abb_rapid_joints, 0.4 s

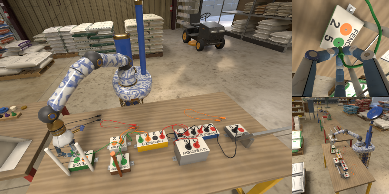R joints 28 60 -9 60 18 56 -42, 609 -316 100, 15 5 -99, 99 -1 15, 9, tips 0 -12 145, 12 7 146, -10 4 145. Torso joints 578. Base. Camera 1033 42 714, -80 8 -60, 15 99 -6
MoveAbsJ [28.2,60.0,-9.4,59.9,18.4,56.2,-41.8], vmax, fine, tool0;
g_MoveTo 8.6;
Set_thumb [0.0,-12.2,145.5];
Set_index [11.8,7.2,145.8];
Set_middle [-10.1,4.1,144.7];
Set_torso [577.8];
Set_base [0.0,0.0,0.0];

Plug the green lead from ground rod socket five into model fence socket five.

MoveAbsJ [28.1,60.6,-9.3,60.3,18.4,55.0,-41.9], vmax, fine, tool0;
g_MoveTo 0.5;
Set_thumb [0.0,-4.3,141.5];
Set_index [-1.0,-0.5,138.6];
Set_middle [1.1,-1.0,138.7];
